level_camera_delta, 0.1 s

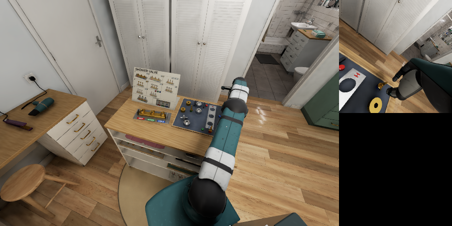R 468 656 793, -3 100 -7, 45 7 89, 11, tips 15 28 125, 16 65 125, 7 43 74. Base. Head -21 46. Camera 774, 0 71 70, 100 1 0

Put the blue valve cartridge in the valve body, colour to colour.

R500501501500496497499t500500500i500500500m500500499 B500500500
